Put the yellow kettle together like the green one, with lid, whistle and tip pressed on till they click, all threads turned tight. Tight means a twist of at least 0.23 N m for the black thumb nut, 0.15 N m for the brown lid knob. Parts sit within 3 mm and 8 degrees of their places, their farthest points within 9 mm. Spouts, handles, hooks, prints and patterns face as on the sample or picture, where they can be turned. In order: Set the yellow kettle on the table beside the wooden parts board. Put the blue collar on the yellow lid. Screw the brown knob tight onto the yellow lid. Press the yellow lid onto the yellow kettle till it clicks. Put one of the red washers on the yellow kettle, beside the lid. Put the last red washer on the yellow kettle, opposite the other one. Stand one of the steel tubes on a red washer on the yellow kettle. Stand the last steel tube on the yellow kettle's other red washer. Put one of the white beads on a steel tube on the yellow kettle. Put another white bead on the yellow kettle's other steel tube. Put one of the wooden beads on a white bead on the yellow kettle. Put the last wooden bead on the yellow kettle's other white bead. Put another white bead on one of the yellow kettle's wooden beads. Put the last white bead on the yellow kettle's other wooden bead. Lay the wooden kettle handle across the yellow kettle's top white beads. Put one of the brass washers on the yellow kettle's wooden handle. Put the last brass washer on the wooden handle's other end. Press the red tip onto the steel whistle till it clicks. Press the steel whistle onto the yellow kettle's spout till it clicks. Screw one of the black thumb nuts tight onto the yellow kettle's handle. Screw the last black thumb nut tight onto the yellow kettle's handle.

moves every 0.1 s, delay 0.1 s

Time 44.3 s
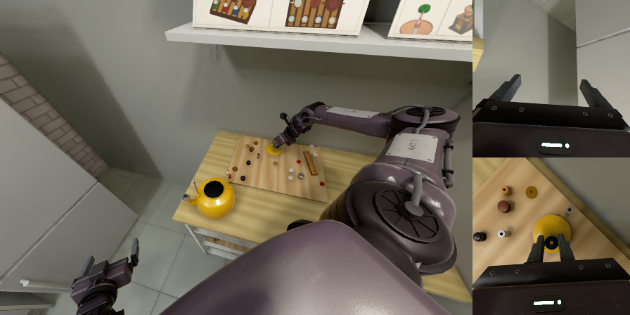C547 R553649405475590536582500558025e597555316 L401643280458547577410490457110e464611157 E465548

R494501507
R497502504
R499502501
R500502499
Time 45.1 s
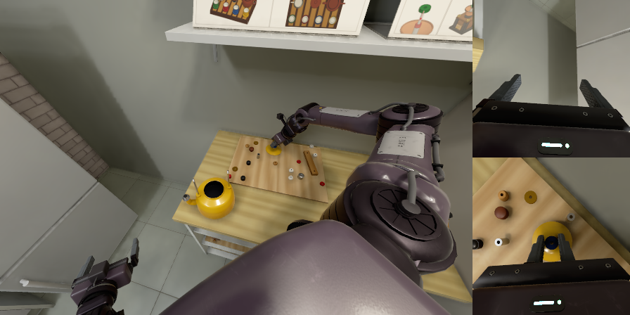C547 R551652408475590536582500558025e593555320 L401643280458548577410490457110e464611156 E465548

hold
hold
R500501498
R500503498
R500504499
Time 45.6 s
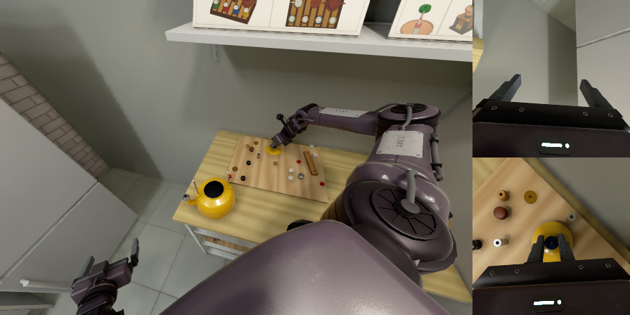C547 R551652408475590536582500558025e593556320 L401643280458548577410490457110e464611156 E465548

R500503499500500500510
hold
hold
hold
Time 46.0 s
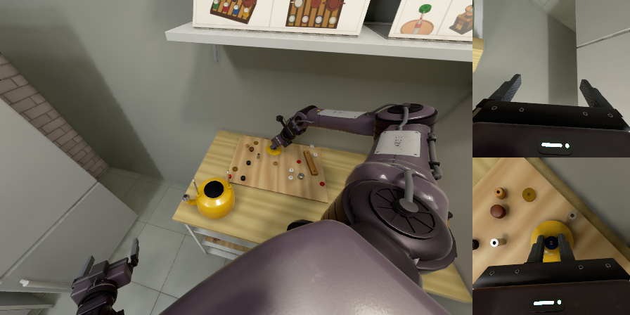C547 R551654408475590535582500558035e592556320 L401643280458548577410490457110e464611156 E465548

hold
R499499499
hold
R500499499
hold
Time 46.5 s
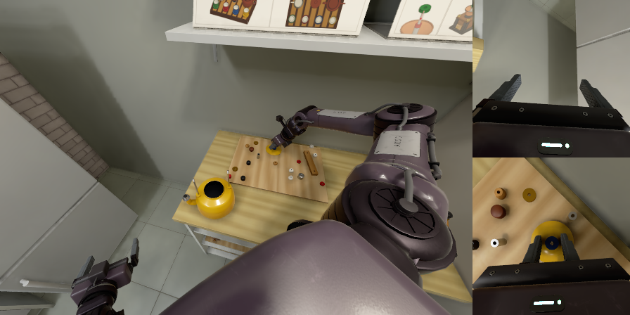C547 R551654408475590535582500558035e592556321 L401643280458548577410490457110e464611156 E465548

R500497499
R498491498
R495484498500499500504
R490484498499494497500e495494505
R486489498497490494500e486492512
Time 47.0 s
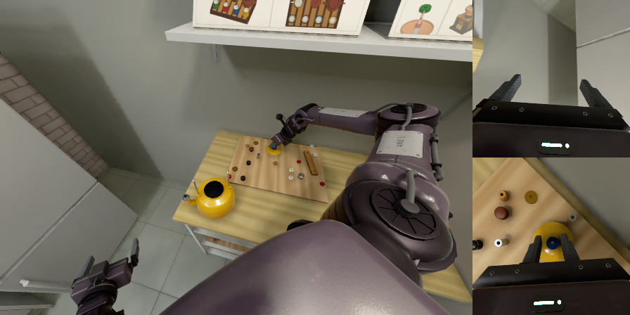C547 R550651408475590535581500558035e593556320 L401643280458548577410490457110e464611156 E465548

R480495498495487493500
R478500497494486492500
R477501496494485491500
R477500497494485491500
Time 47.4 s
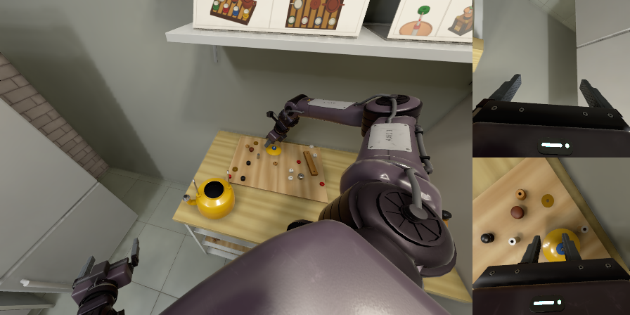C547 R542649407478594525569497572039e585554327 L401644280458548577410490457110e464611157 E465548

R477500497495485492500
R477501497495485492500
R477500497494485491500
R477500497494485491500
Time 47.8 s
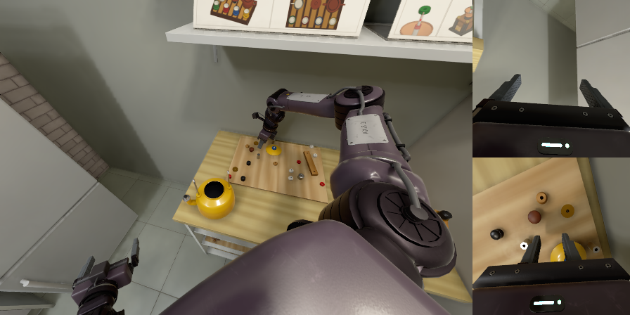C547 R531650407488599511547496588039e565552337 L401644280458548577410490457110e464611156 E465548

R479500497495486492500
R481500497496488493500
R487499497497491495500
R492499498498495497500
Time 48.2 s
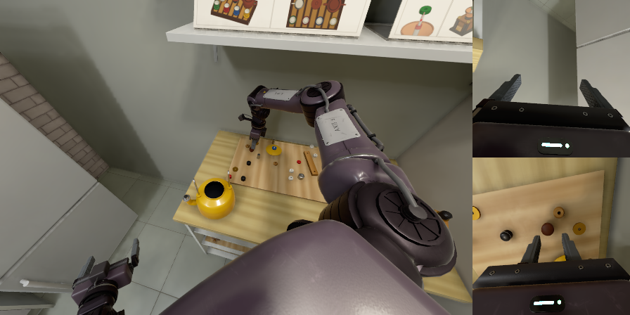C548 R523651406497600502530499595039e552553340 L402644280458548577410490457110e464611156 E465548

R497499498499498499500
hold
hold
hold
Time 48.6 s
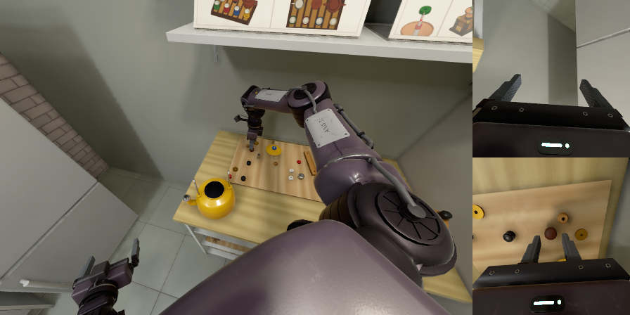C548 R521651406500600500525500597039e546553340 L402644280458548577410490457110e464611156 E465548

R500504498
R500510497
R500513497
R500513498
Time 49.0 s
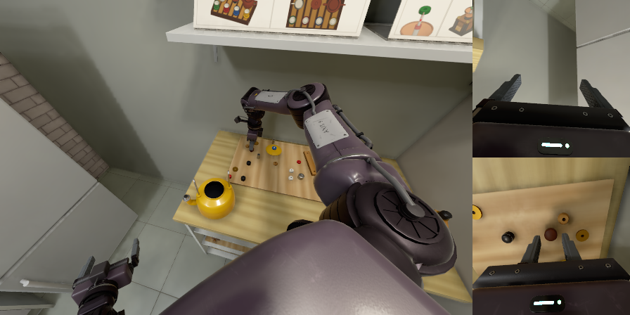C547 R521653406500600500525500597039e546555340 L402644280458548577410490457110e464611156 E465548

R500511499
R500508498
R499504498
hold
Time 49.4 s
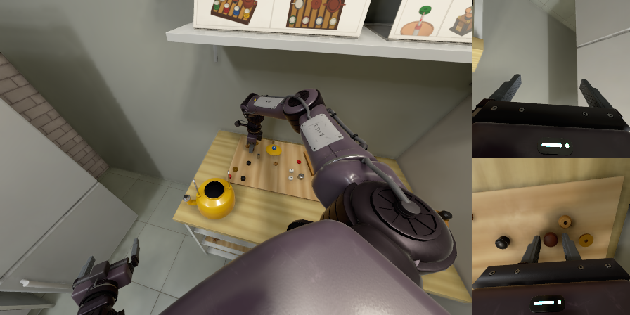C548 R521659406500600500526500597039e544558340 L402644280458548577410490457110e464611156 E465548

hold
R500498498500500500461
hold
hold
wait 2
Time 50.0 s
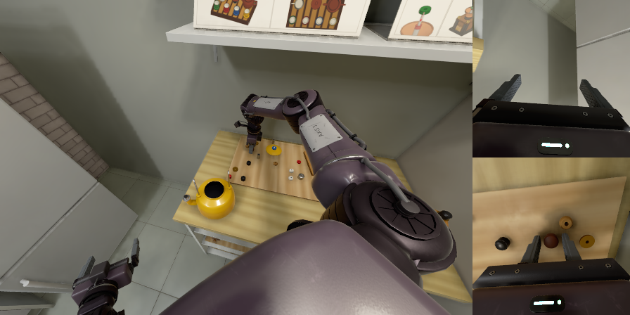C548 R521659406500600500526500597039e544558340 L402644280458548577410490457110e464611156 E465548

hold
hold
hold
R500492499
R501484499
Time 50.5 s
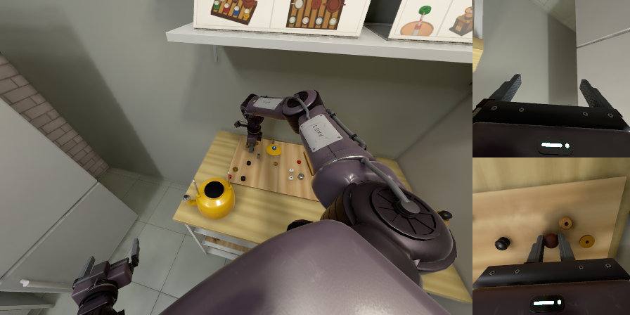C548 R521659406500600500526500597025e544558340 L402644280458548577410490457110e464611156 E465548

R506474498500499500500
R512470498500497500500
R522479499500491500500e516492499
R531492500500486499500e515501498
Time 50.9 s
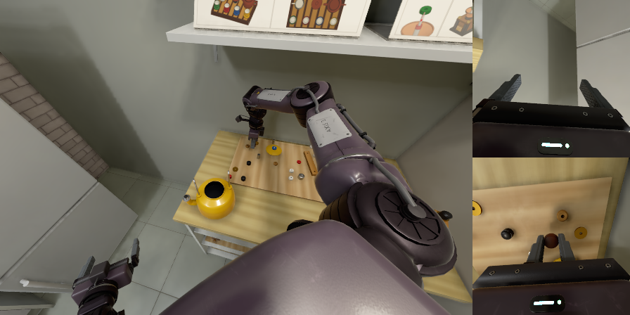C547 R524648406499600500522500598025e551552340 L402644280458547577410490457110e465611156 E465548

R536498501500484500500e517501498
R538499501500484500500e516500497
R540499501500483500500
R539499501500484500500
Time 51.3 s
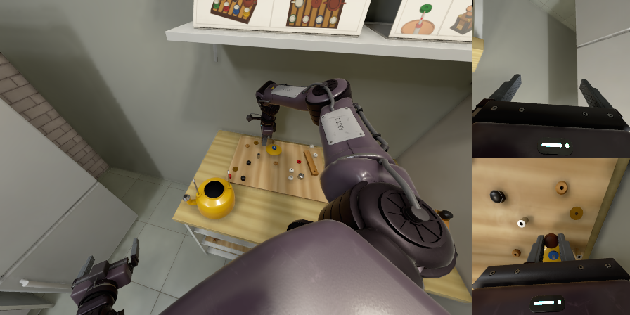C548 R540647407500600500497500600025e559551338 L402643280458548577410490457110e464611156 E465548

R535499500500485500500
R531499500500487499500
R522499500501491499500
R513499500501495500500
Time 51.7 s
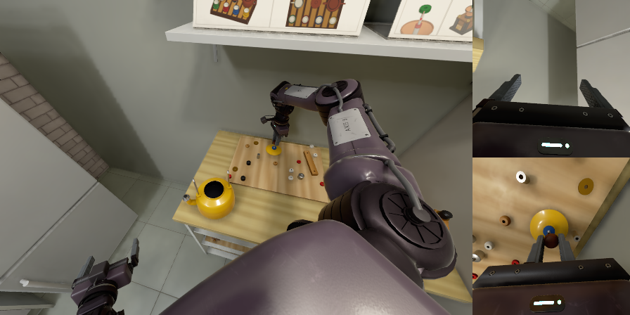C547 R554648408500600499478501597025e562551337 L401643280458548577410490457110e464611156 E465548

R506499499500498500500
hold
hold
hold
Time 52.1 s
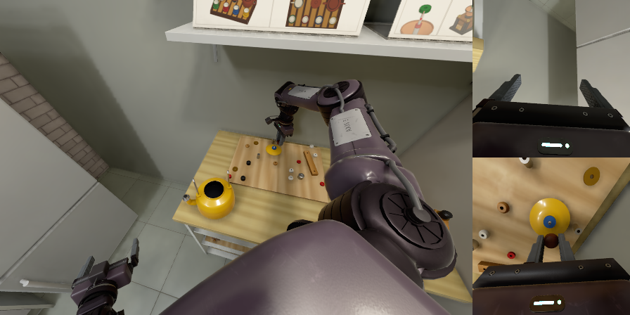C548 R558648408500600500473500596025e563551337 L401643280458548577410490457110e464611156 E465548

hold
R494499496
R488500494
R486501494
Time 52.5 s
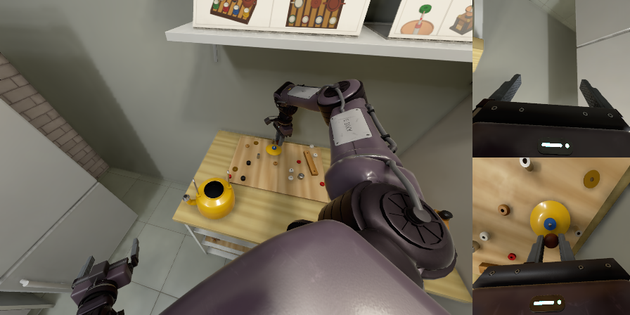C548 R556648407500600500473500596025e563551337 L401643280458548577410490457110e464611156 E465548

R488501494500499500500
R493502496
R497502498
R499503498
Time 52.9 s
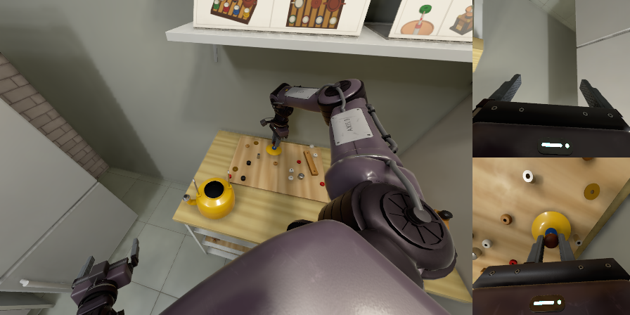C547 R552649406500600500472500596025e564551337 L402643280458548577410490457110e464611156 E465548

R500503498
R500504499
R499505499
R499504498
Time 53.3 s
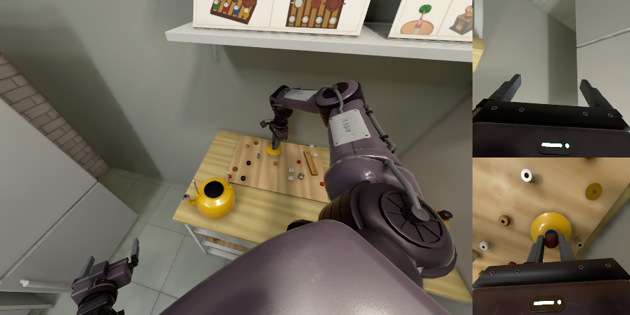C547 R552651406500600500472500596025e563552337 L401643280458548577410490457110e464611156 E465548

hold
hold
R500501498500523500500
R500501498500546500500
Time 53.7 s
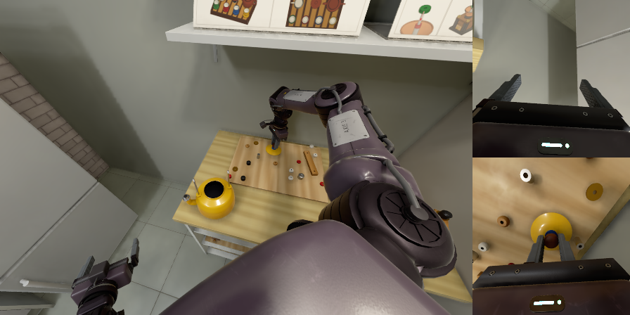C547 R552652406500600500477500597025e563552338 L402643280458548577410490457110e464611156 E465548

R500501499500554500500
R500501499500554500500
R500501499501554500500
R500501499501555500500
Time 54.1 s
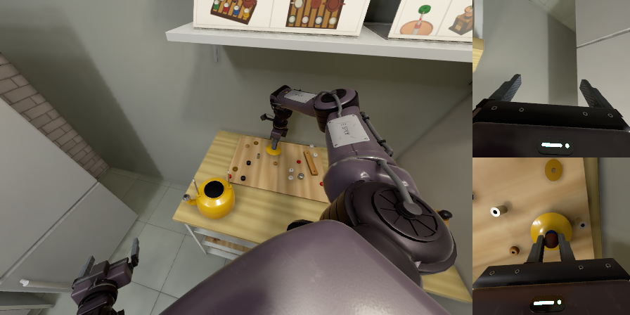C547 R552652407500600500554500584025e563556338 L402643280458548577410490457110e464611157 E465548

R500501499500555500500
R500501499500554500500
R500501499500554500500
R501501499500555500500
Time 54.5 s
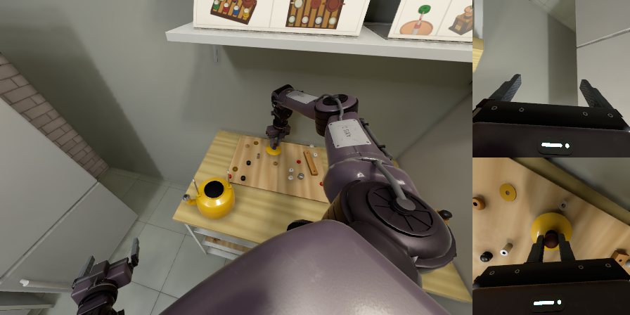C547 R552652407500600500598500518025e563559337 L401643281458548577410490457110e464611157 E465548

R501501498500555500500
R501501498500554500500
R501501498500554500500
R501501498500555500500
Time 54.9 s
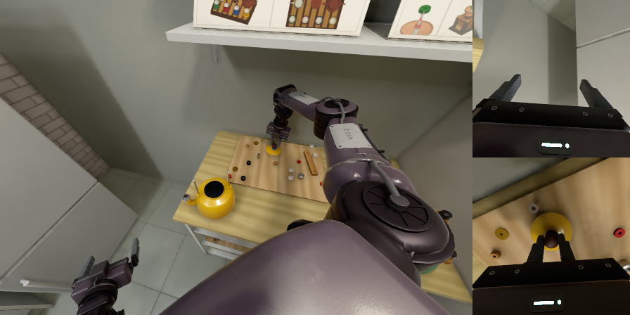C547 R552652407500600500580500440025e563562337 L402643281458548577410490457110e464611157 E465548

R501501498500555500500
R501501498500555500500
R501501498500554500500
R501501498500555500500
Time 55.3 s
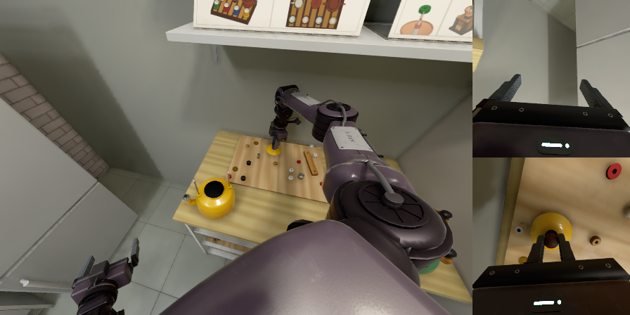C547 R552652407500600500511500401025e564564337 L402643281458547577410490457110e464611157 E465548

R500501498500555500500
R500501498500554500500
R500501498500554500500
R500501497500555500500e497501502
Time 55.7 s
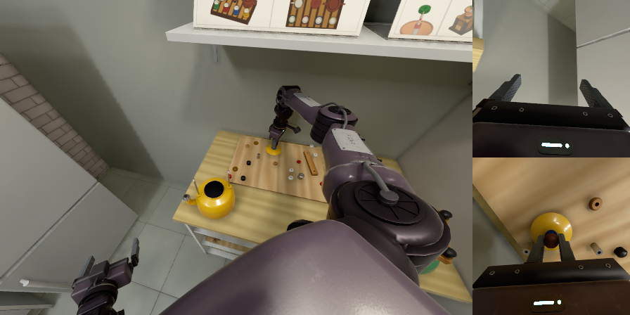C547 R552652406500600500435500424025e564566336 L402643281458547577410490457110e464611157 E465548

R500501498500555500500
R500501498500554500500
R500501498500554500500
R500501498500555501500
